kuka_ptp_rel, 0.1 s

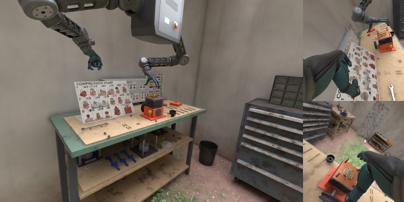R joints -14 51 -34 130 63 -101 -114, 138 -220 243, -1 0 -100, -97 24 1, 96, tips 15 -36 107, 21 129 108, 4 129 109, -13 129 106. L joints 30 70 -56 133 74 -50 -23, 341 160 361, -1 0 -100, -26 97 0, 30, tips 15 -16 107, 16 -78 108, 6 -44 74, -10 -40 66. Torso joints 699. Base. Camera -484 791 425, 51 -83 -24, -84 -53 6

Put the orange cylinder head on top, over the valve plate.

R: PTP_REL {A1 -0.81, A2 0.73, A3 0.90, A4 0.21, A5 0.56, A6 0.82, A7 0.29}
R: SET_thumb({thumb_x 0.5, thumb_y 6.0, thumb_z 4.5})
R: SET_index({index_x 0.1, index_y -6.1, index_z 5.3})
R: SET_middle({middle_x 0.0, middle_y -6.2, middle_z 5.1})
R: SET_ring({ring_x 0.0, ring_y -6.2, ring_z 5.0})
L: GRIP(30.1)
